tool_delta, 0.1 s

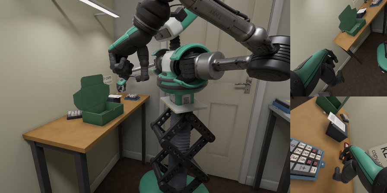R -230 335 1417, -10 99 6, -57 0 -82, 16, tips 17 25 107, 17 69 107, 6 43 74, -10 40 66, -21 39 59. L -35 66 391, -1 100 0, 79 1 -62, 16, tips 17 -25 107, 17 -69 108, 7 -43 74, -10 -40 66, -21 -39 60. Base. Camera 392, 0 26 97, 100 0 0

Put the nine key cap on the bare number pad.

R433485508505488528501t500500500i500500500m500500500r500500500l500499499 L500500500500500500499t500500500i499500500m500500500r500500500l500500499 B500500500
